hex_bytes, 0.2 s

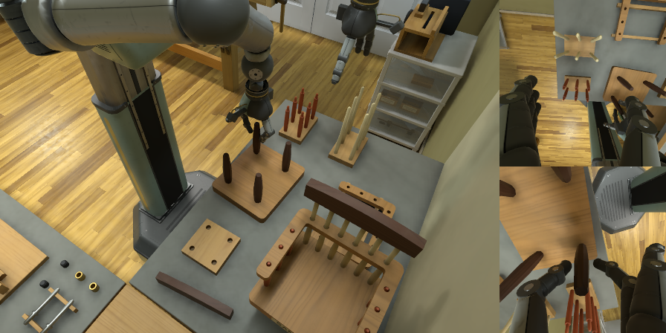R 18 709 673, 0 100 1, -70 0 71, 32, tips 0 -26 145, 23 95 136, 0 24 147, -23 103 129. L 249 507 729, 0 100 0, -54 0 -84, 126, tips 0 76 145, 23 -74 147, 0 -74 147, -23 -74 147. Base. Camera 823, 0 79 61, 100 0 0

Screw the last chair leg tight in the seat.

8037F88228057F7300BF480080080080080D7FA800800800800800800800800800800800800000800800800800800800800800800800800800800800800
